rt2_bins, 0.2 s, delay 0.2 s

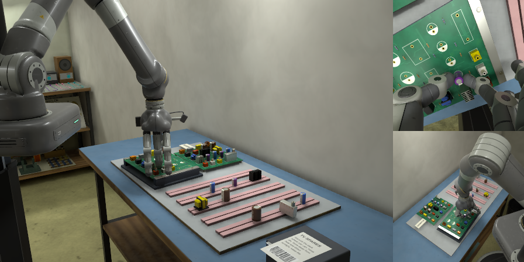R 377 227 867, 2 -5 -100, 13 -99 6, 13, tips 0 -19 175, 30 95 176, 0 17 178, -30 94 176. Base. Camera 580 -985 1301, -6 96 -27, 100 5 -3

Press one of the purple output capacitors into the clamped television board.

0 130 127 137 128 128 128 223 128 127 129 128 132 126 128 128 128 128 131 126 128 128 128
